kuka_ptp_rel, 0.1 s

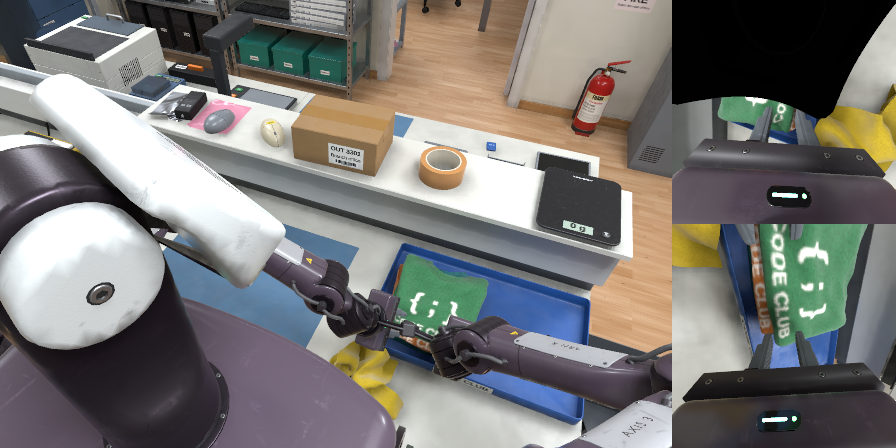R joints 80 41 -124 101 -23 -43 42, 535 -173 115, 60 1 -80, 80 0 60, 32. L joints 78 14 -124 88 -19 -37 55, 532 -51 116, 57 -30 -76, -80 -1 -60, 32. Torso joints 942. Base. Camera -11 -156 975, 64 29 -72, 41 -91 -1

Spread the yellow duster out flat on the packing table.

R: PTP_REL {A1 0.64, A2 0.52, A3 0.89, A4 0.88, A5 -2.47, A6 0.52, A7 1.09}
R: GRIP(36.3)
L: PTP_REL {A1 0.90, A2 0.24, A3 0.73, A4 0.85, A5 -2.19, A6 0.83, A7 1.46}
L: GRIP(36.5)
